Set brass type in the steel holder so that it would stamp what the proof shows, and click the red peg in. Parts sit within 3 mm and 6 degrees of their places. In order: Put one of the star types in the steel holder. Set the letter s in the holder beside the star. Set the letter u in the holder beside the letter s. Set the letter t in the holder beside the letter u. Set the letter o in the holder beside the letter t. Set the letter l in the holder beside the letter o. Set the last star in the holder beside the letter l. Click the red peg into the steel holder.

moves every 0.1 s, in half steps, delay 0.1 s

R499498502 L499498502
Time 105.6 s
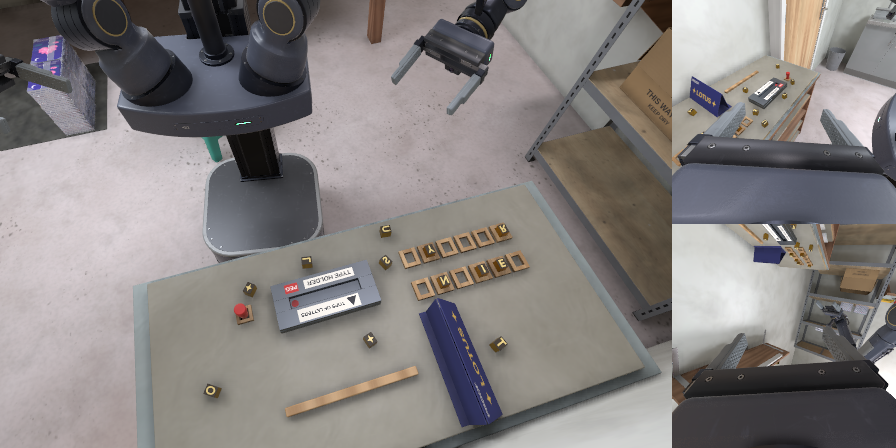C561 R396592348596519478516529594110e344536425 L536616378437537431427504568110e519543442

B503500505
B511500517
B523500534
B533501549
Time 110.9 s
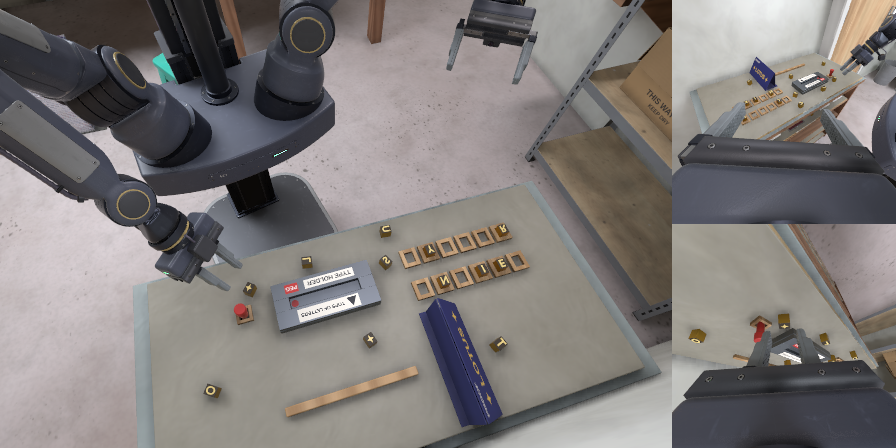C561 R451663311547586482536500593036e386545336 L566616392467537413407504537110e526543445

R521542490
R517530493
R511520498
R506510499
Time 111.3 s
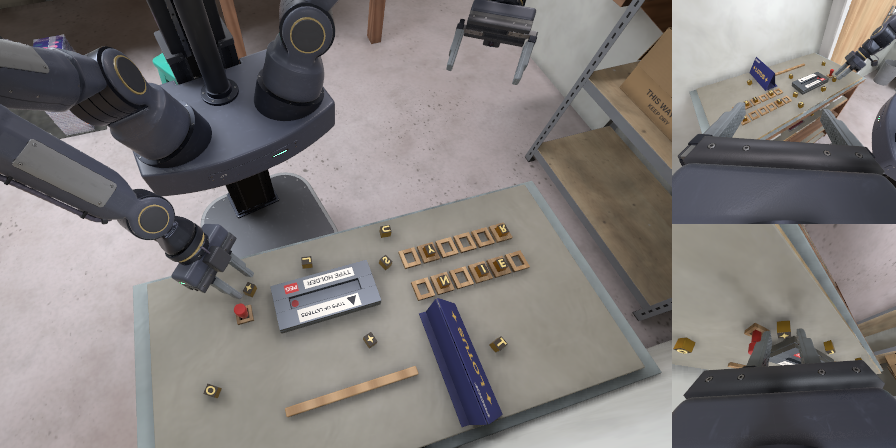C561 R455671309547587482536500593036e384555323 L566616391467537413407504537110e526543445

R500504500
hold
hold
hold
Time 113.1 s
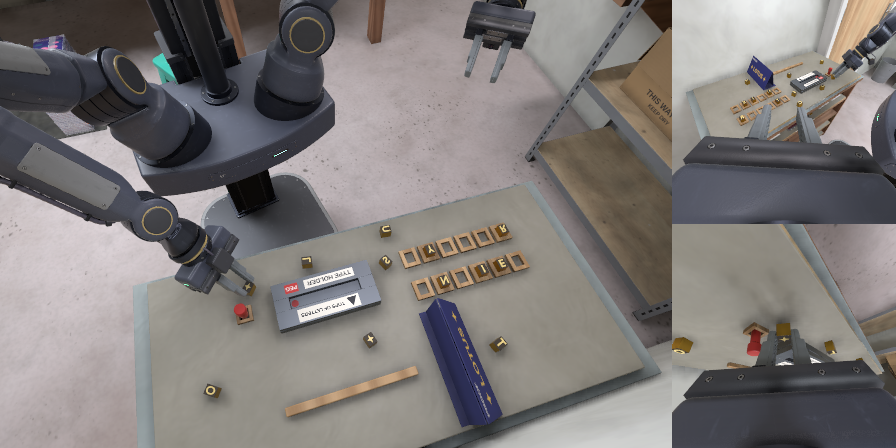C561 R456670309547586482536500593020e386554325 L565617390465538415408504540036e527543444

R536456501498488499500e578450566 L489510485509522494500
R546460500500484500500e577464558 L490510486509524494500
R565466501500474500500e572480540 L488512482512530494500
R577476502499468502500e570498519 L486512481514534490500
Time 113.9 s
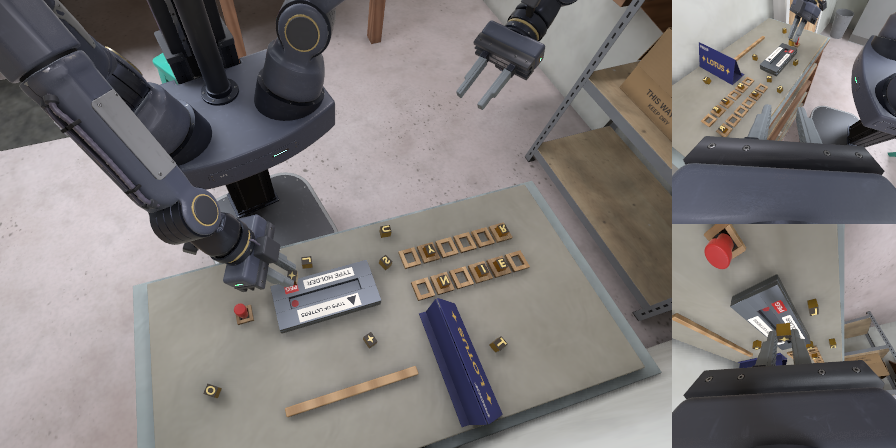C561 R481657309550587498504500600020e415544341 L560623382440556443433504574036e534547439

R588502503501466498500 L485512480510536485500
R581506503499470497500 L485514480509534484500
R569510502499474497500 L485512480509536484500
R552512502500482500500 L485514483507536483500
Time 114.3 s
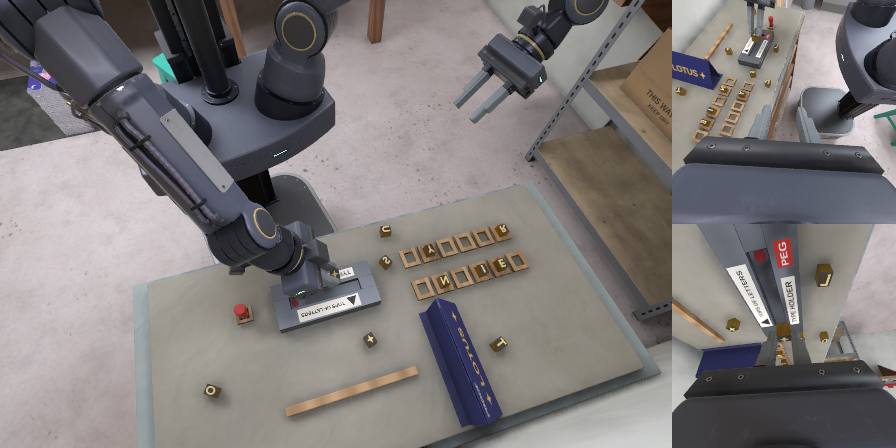C561 R500658310549587510479500598020e429551338 L558626377434566464455504589036e537549433

R526516501 L485512483504534483500
R509514501 L484512481504536483500
R498508499499500497500 L485512480504536483500
L485514480503534482500
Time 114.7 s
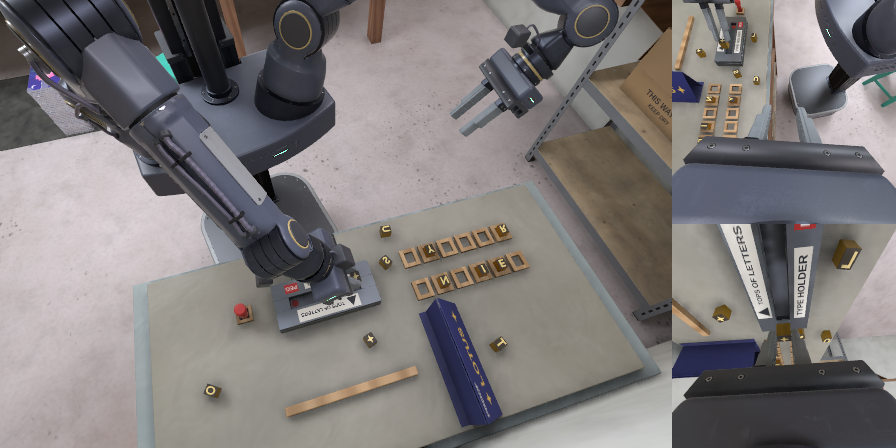C561 R507662310548587514471500596020e435556336 L555630373436575484481504598036e539551428

R494500501 L486514481500534483500
L486512481500534483500
L486512481500536483500
L484514481498536482500
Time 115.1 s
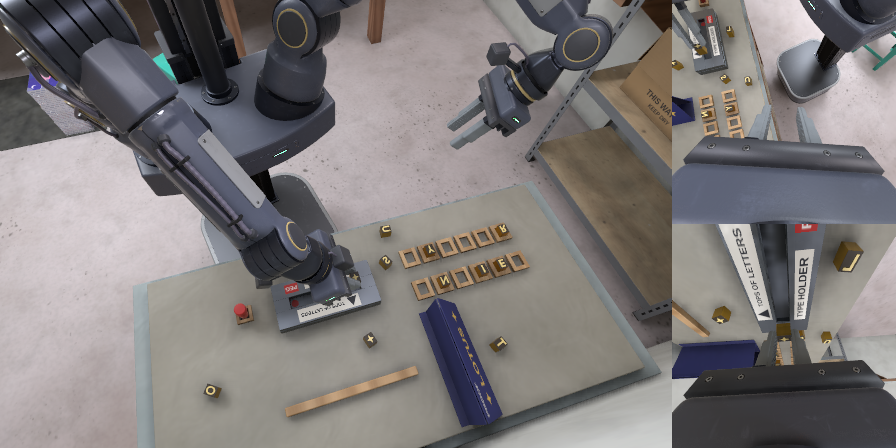C561 R507662310548586514471500596020e434556336 L553633368444583501507504600036e539551422

L485514480495536482500
L486512481495534482500
L486512481494534484500
L485514483494536484500
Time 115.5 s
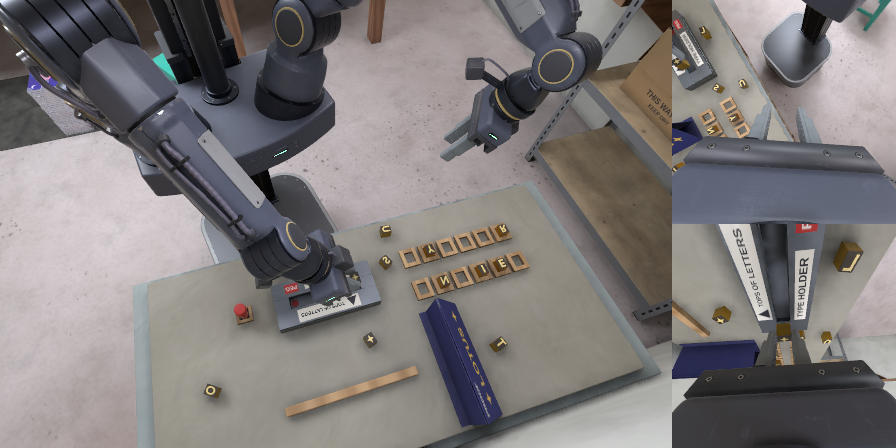C561 R507662310548586514471500596020e434556336 L551636364457589512533503594036e538551418

L486514481491536484500
L485512480491536484500
L485512480490534486500
L486512481490534486500
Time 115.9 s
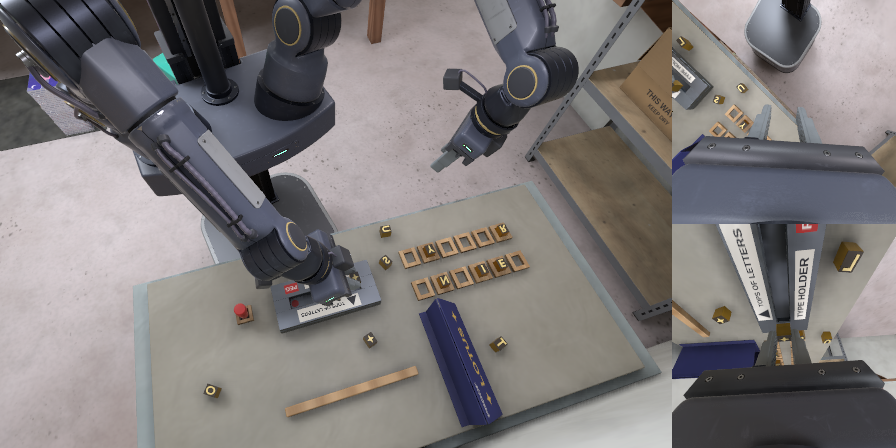C561 R507662310548586514471500596020e434556336 L548639360471594517557503582036e536550415

L486512481487536486500e498500499
L485514480486536488500
R499498502 L486514481486534488500
L486512481486534488500
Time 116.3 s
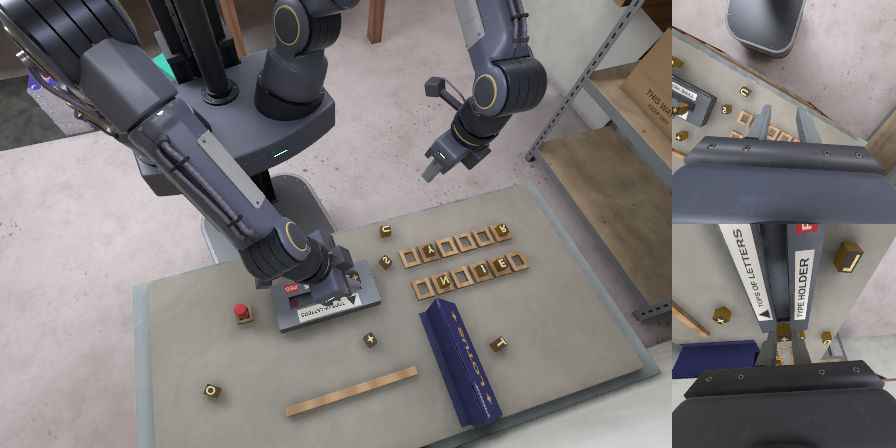C561 R507662310548586514471500596020e434556336 L545643355484598514577503564036e535550415

L485512480485536490500
L486512481486536493500
L486514481485536494500
L486512481483534493500
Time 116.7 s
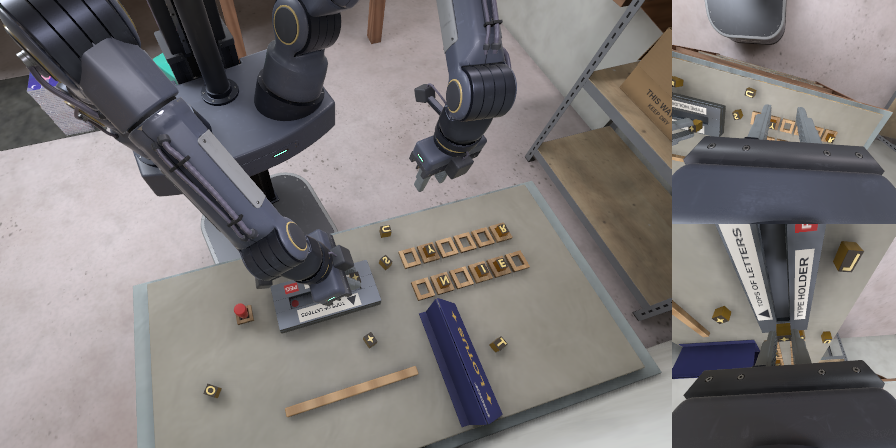C561 R507662310548586514471500596020e434556336 L543646351494600507591502542036e534549415

L485512480483536493500
L486512481483536496500
L486514481482534497500
L486512481482534497500
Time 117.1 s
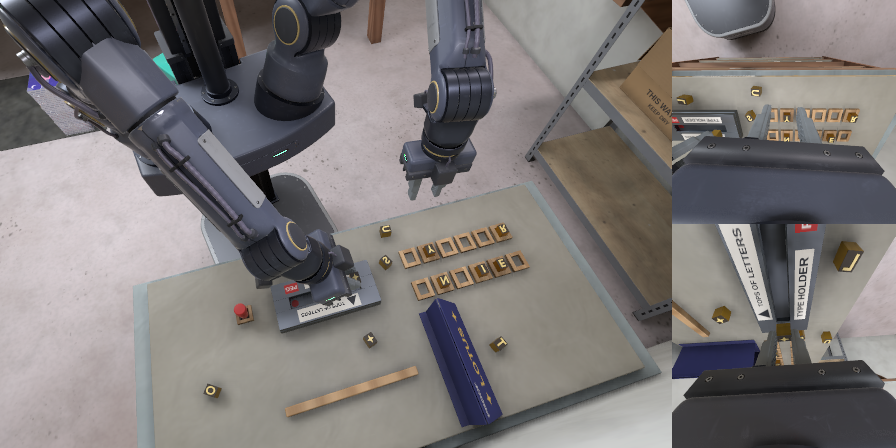C561 R507662310548586514471500596020e434556336 L540649346499600496599502516036e535549416

L485512480482536497500
L485512480483536500500
L486512481483534503500
L488510479483534503500
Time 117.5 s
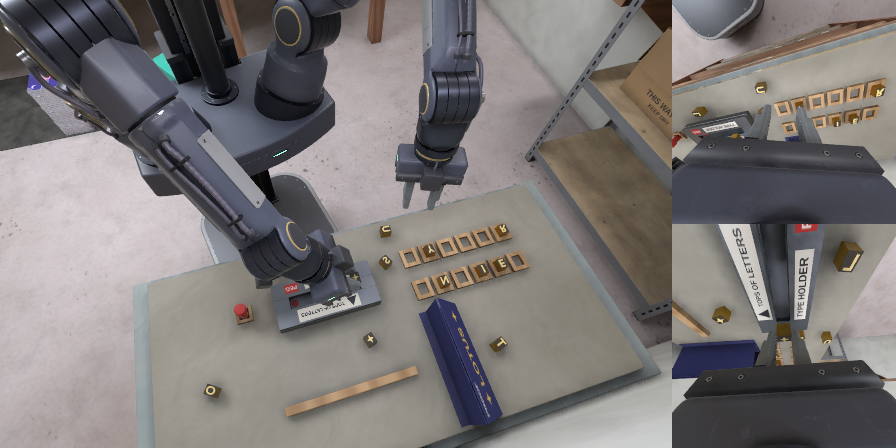C561 R507662310548586514471500596020e434556336 L538652342497599484599501490036e536550417

L485510480483534503500
L485510480483536503500
L485512480482536505500
L488510479483534507500e540542508
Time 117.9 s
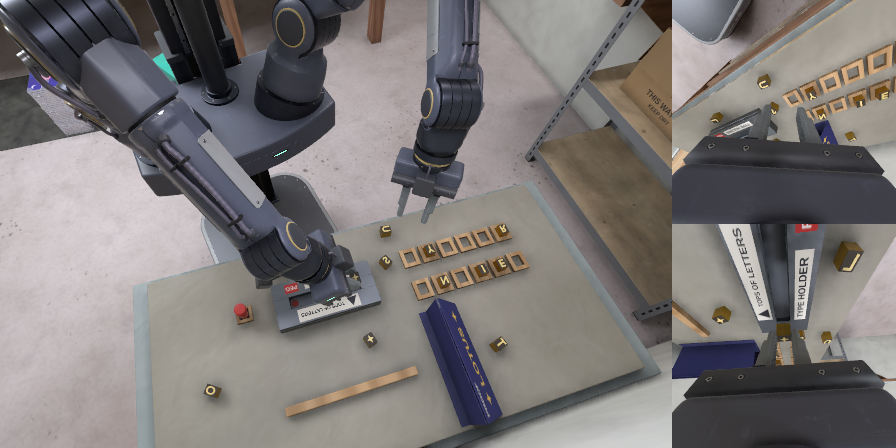C561 R507662310548586514471500596020e434556336 L535654337489596473593501464036e541554418

L486510478484536509500e544550506
L485510480486536510500e544552504
L485510480486534510500e542554500
L486512478486532510500
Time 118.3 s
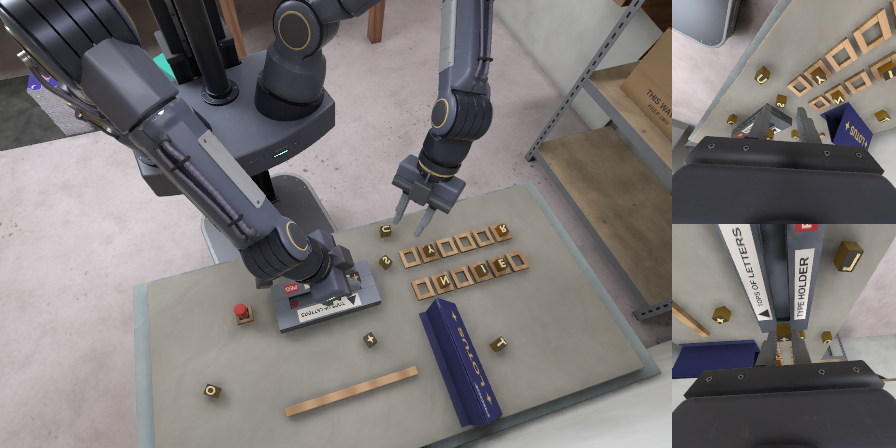C561 R507662310548586514471500596020e434556336 L532657333475591467581501441036e550563420

L484516477490528508500
L485520480493522507500
L487522486495512504500
L492518494
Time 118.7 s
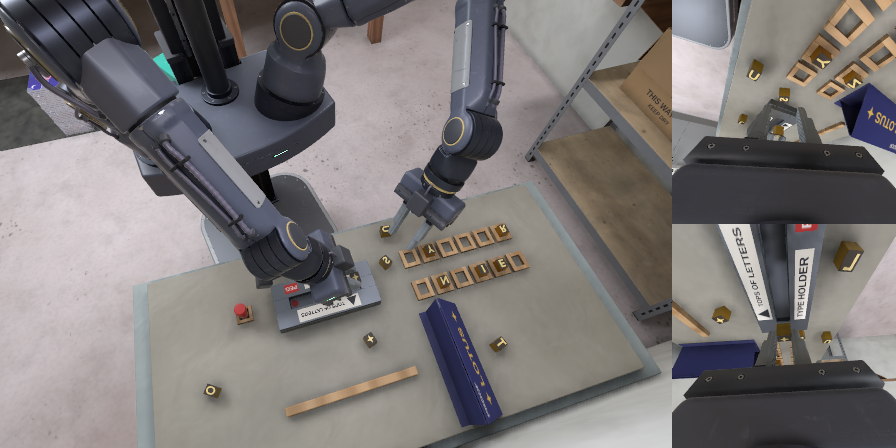C561 R507662310548586514471500596020e434556336 L530660328462587467566500425036e557574417

L494510498500502500500
hold
L500500500
hold
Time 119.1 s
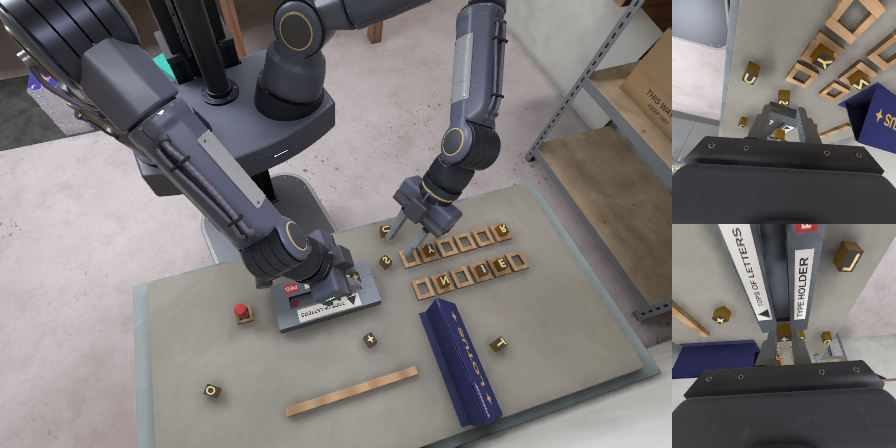C561 R507662310548586514471500596020e434556336 L529663327461586467565500424036e558577416

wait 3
L496498502
L496496502
L496496502
hold
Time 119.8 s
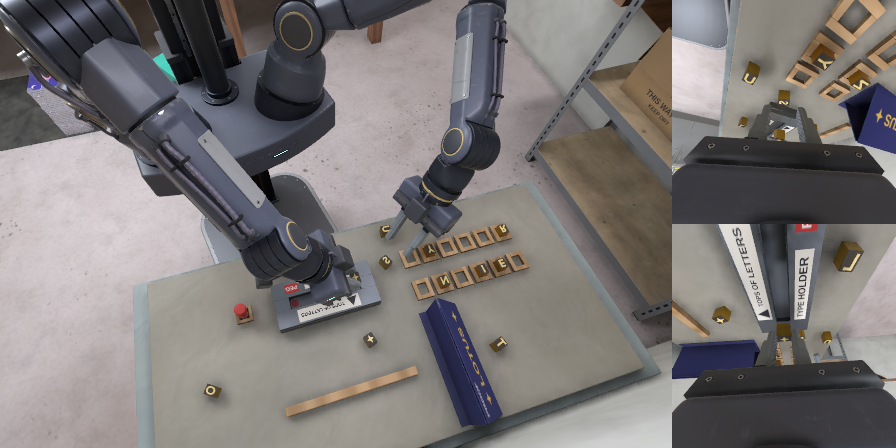C561 R507662310548586514471500596020e434556336 L529663327461586467565500424036e558577416

hold
R496508499 L489520495
R496518499 L482540487
R496522499500502500500 L479544485
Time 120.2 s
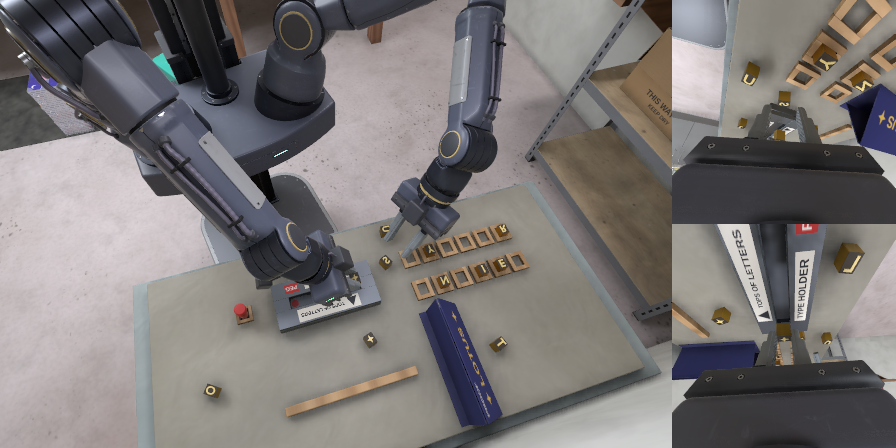C561 R507664310548586514471500596020e435557335 L528666326461586467565500424036e558578415

R497516501 L484532489
R501512503 L487520494
R502510501 L492508497
R502508501 L496502499
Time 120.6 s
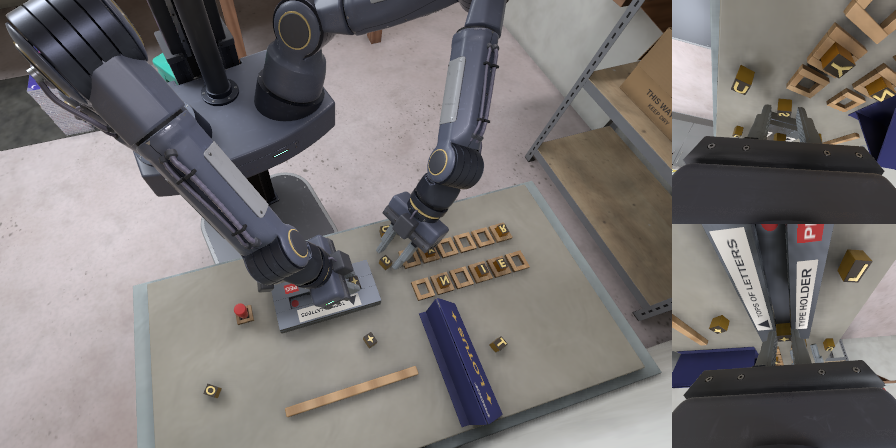C561 R507667310548586514472500596020e436559334 L525673324461586467565500424036e559582410

L497500501
R499502502
R499504502
hold
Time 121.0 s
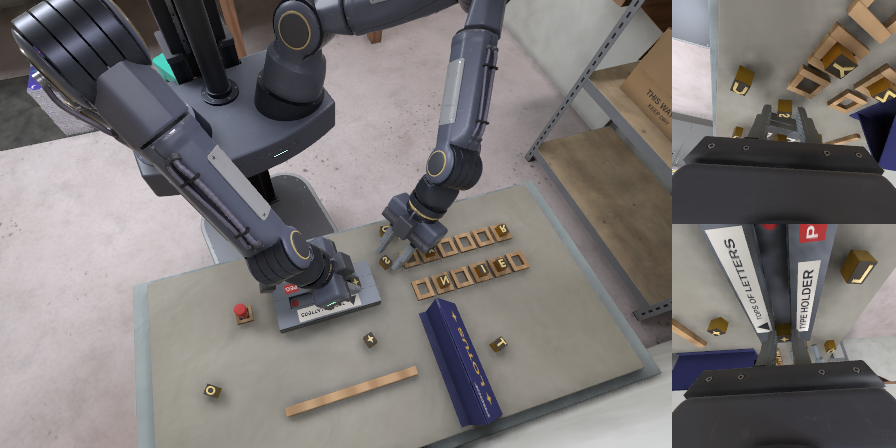C561 R508669310548586514472500596020e436560333 L525673324461586467565500424036e559582410

hold
R497500501500500500516 L499498502498500499464
hold
hold
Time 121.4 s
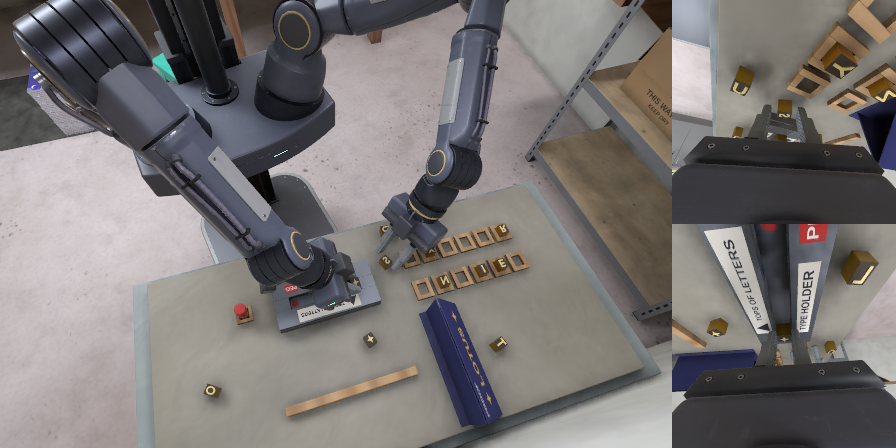C561 R508669310548586514472500596020e436560333 L525673324461586467565500424035e559582410

hold
hold
hold
R499494502 L498494499
R494474501 L497472501
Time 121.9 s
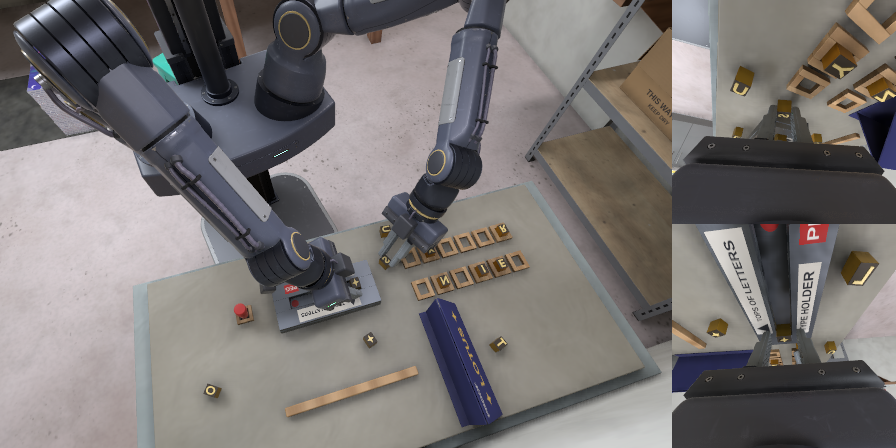C561 R508669310548586514472500596036e436560333 L525673324461586467565500424020e559582410

R488450499499498502500 L496450499500498500500
R465438491497490508500 L493450500500484500500
R442440482494482515500 L491466496500470500500
R431450477491478523500 L491478496500464500500
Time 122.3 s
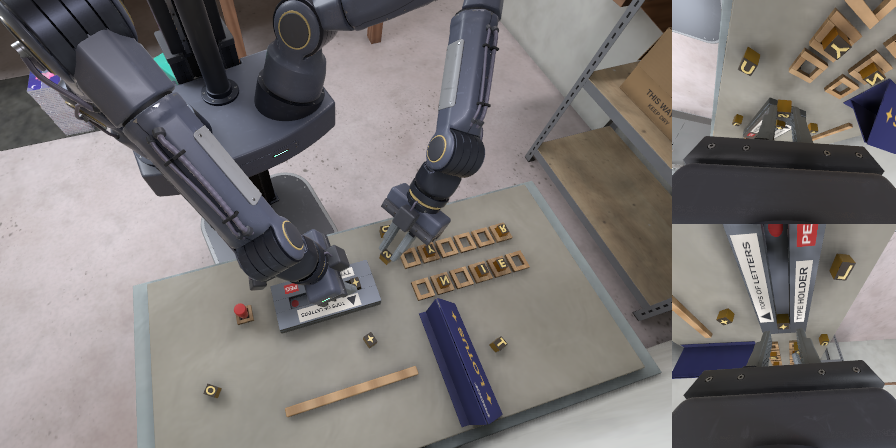C561 R503659308544588515467500595036e434555337 L524665324464586464571499429020e556576412

R430458478489476526500 L489484495500462500500
R430466478487474525500 L491488496500460500500
R427468476487474525500 L490488493500460500500
R424476476486474524500 L489488495500462500500
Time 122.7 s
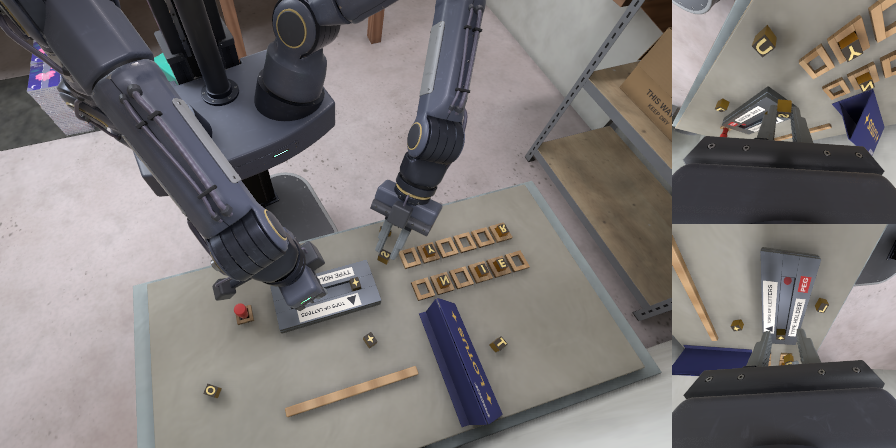C561 R490652304528595514453501588036e431549342 L523662322474586456586500449020e549565411

R425480478484474523500 L489490495500462500500
R424486476483474525500 L487492494500460500500
R424490476481474524500 L486492493501460498500
R424496476481474521500 L487492494501460498500
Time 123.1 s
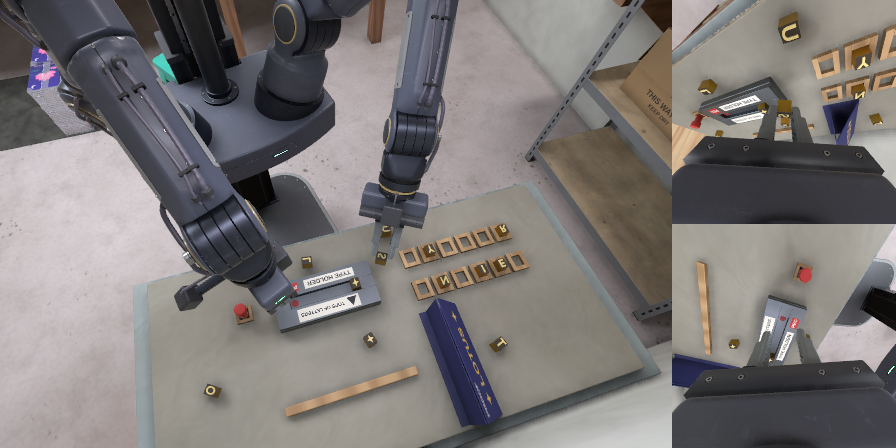C561 R473647298506600505435500576036e428546346 L520660321489586450598500479020e537554405

R422498475481474521500 L487494494500460500500
R424498476479474520500 L487494494500462500500
R424500476477474518500 L487494494500462500500
R424500476477474516500 L487494494500460500500
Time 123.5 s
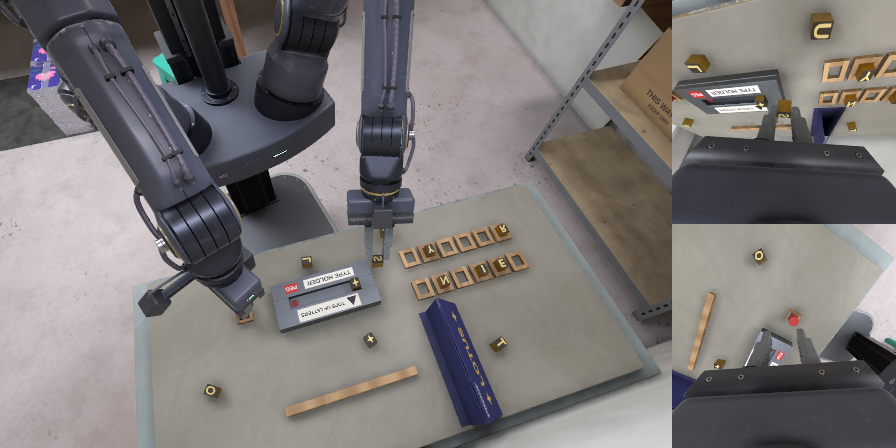C561 R456647292492599489421500562036e425543350 L518659319504586449600500508020e516545395

R425502478477474516500 L487496494500460500500
R424504476475474515500 L487496494499460497500
R424506476475476515500 L488496492499460497500
R424508476474476513500 L487496491498460499500
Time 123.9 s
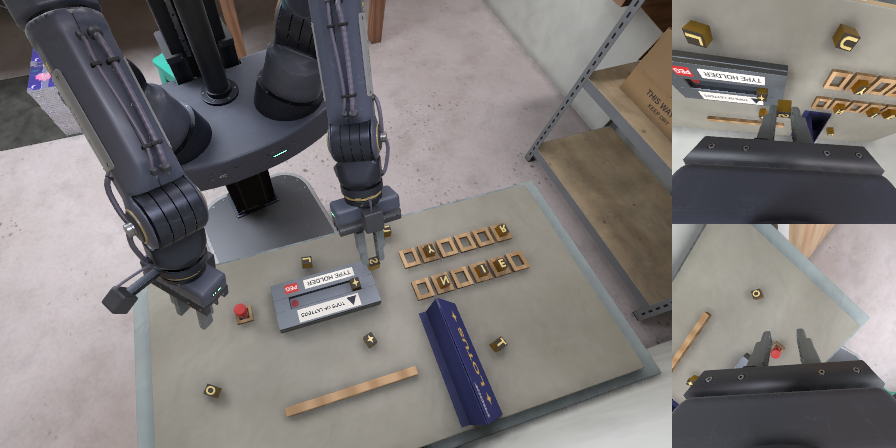C561 R440648287485594470411500545036e422539355 L516659317519586453593500537020e494543387

R428510477475476512500 L487496494500462500500
R432514479480478508500 L487498494500462500500
R441518483484484506500 L487498494500462500500
R461520490491492503500 L487498494500460500500
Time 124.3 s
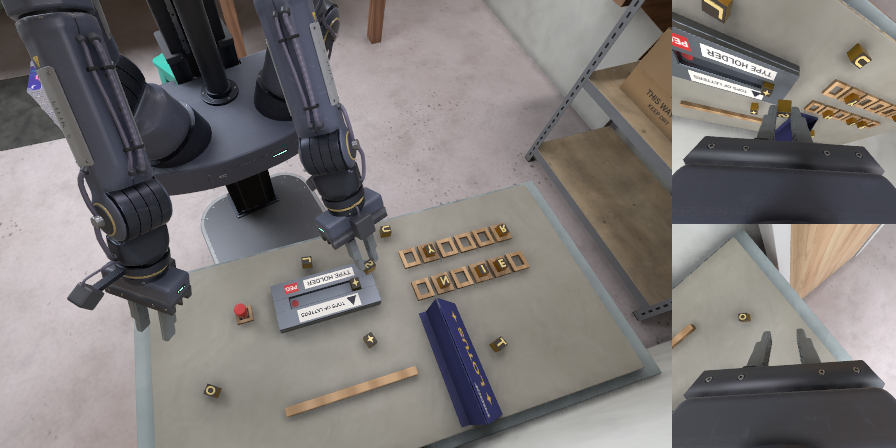C561 R425651282485587453405500530036e422538358 L513658315531586460579500561020e475545383

R483518496 L487498494498460499500
R496512499 L487500494498460499500e444530483
L487500494500462500500e455530484
R501500503 L490498493500462500500
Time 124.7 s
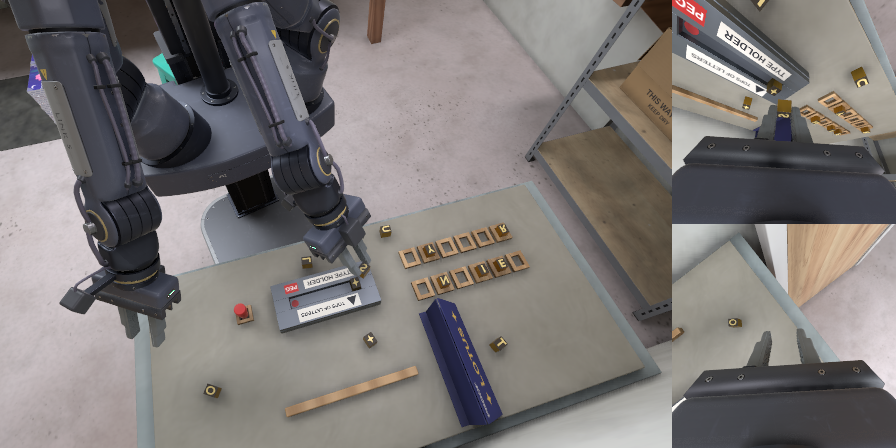C561 R422654281485586451404500528036e426541356 L510658314542586470558500582020e460551380

L487498494500460500500
L489498495500460500500
L487498494500462500500
L490498493500462500500
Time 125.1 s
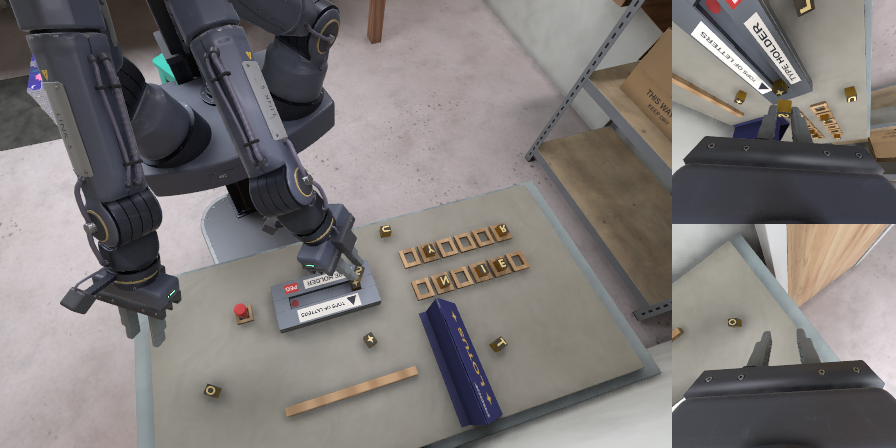C561 R422654281485586451404500528036e427541356 L508658312549586484531500595020e452558376

L489500495500462500500
L489500495500462500500
L489500495498462499500
L490500493497462501500
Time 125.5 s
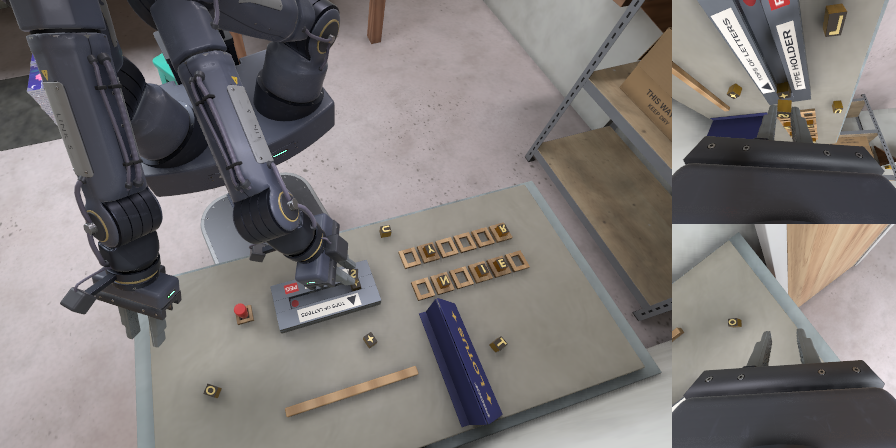C561 R422654281485586451404500528036e427541356 L505658310551586498504500600020e447565372

L490500493499462502500
L491502496500466500500
L492506497500472500500
L494512498500484500500
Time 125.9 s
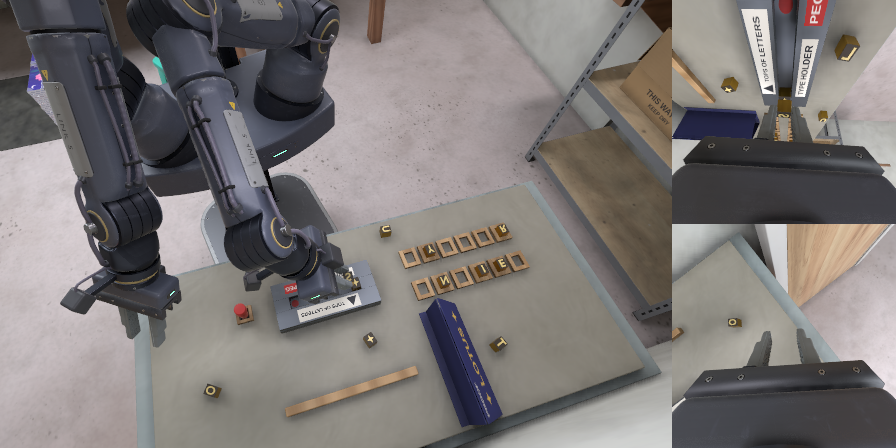C561 R422654281485586451404500528036e427541356 L503659309550586511477500597020e447572367

L498514499500492500500
L500512500
hold
L501500503
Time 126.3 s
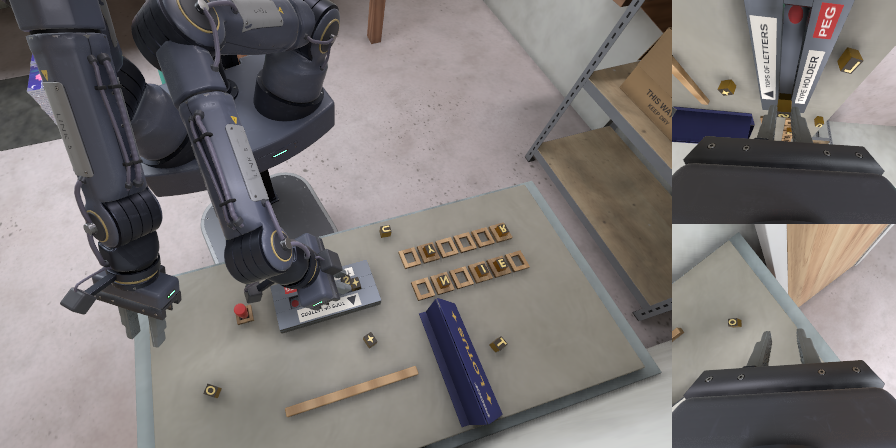C561 R422654281485586451404500528036e427541356 L503662308549586514472500596020e448576365

hold
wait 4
R502498504 L502498504
hold
R502498504
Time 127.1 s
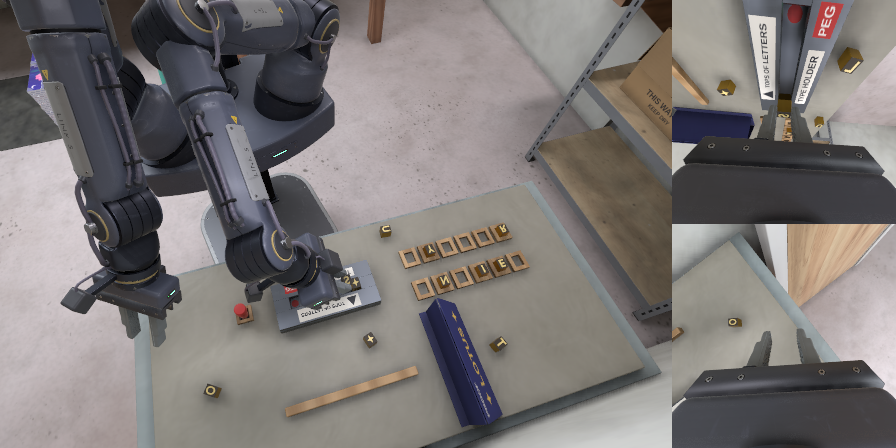C561 R422654281485586451404500528036e427541357 L503662308549586514472500596020e447576365

hold
hold
L499510502500498500500
L499520502500496500500
L499522502
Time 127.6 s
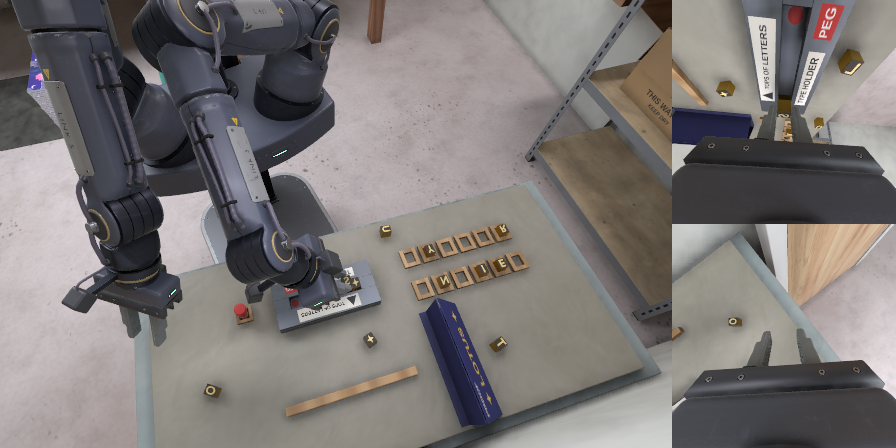C561 R422654281485586451404500528036e427541357 L503663308549586515471500596020e448576364

L499518502
L501514503
L504510505
L505508503
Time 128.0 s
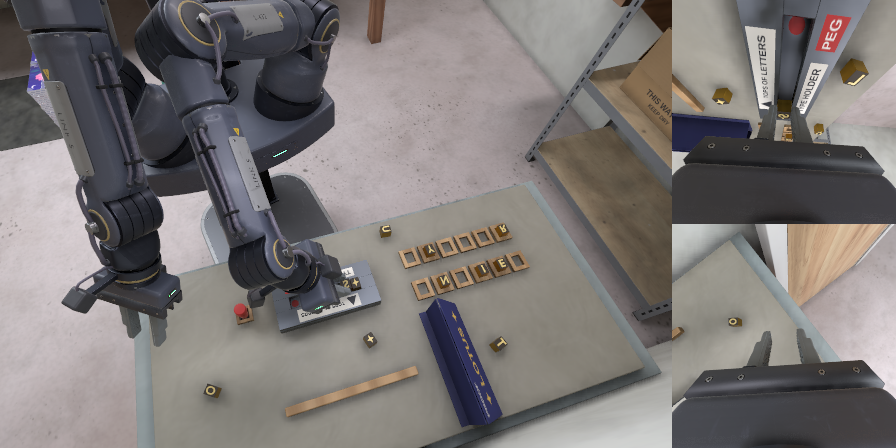C561 R422654281485586451404500528036e427541357 L503667308549586515470500595020e447579363

L505504503
L502502504
L502504504
hold
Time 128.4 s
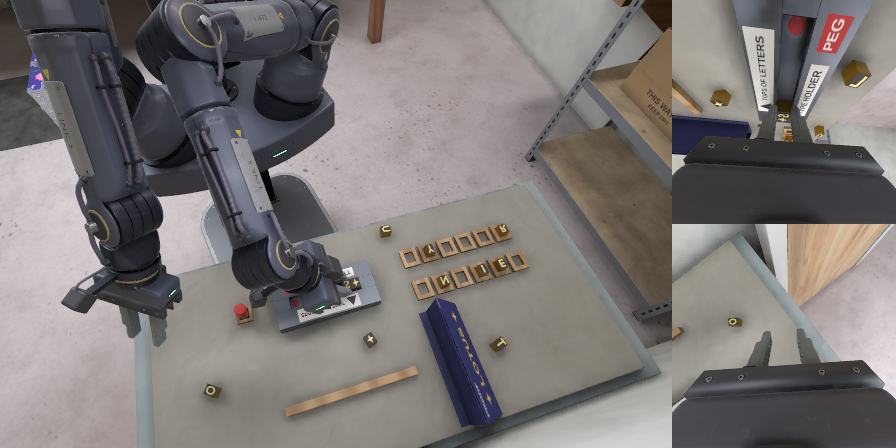C561 R422654281485586451404500528036e427541357 L503669308549586515470500595020e448579363

hold
L502500501500500500516
hold
hold
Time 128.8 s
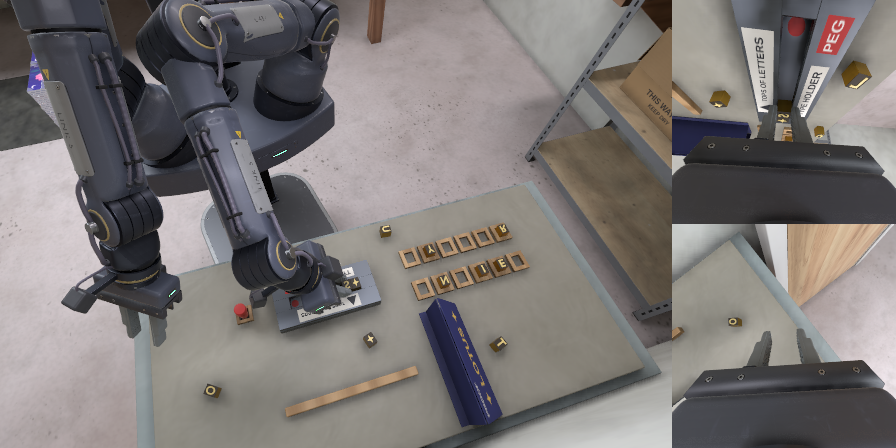C561 R422654281485586451404500528036e427541357 L503669308549586515470500595020e448580362

hold
hold
L501498503
L501494503
